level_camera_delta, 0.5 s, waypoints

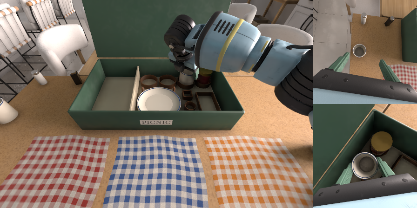R 133 325 470, 32 87 36, 74 1 -67, 67. L -533 209 244, 10 88 46, 98 -2 -18, 88. Base. Head 0 48. Camera 391, 0 74 67, 100 0 0

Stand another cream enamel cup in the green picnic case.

R500486500500500500505 L500499500500500500500 B500500500
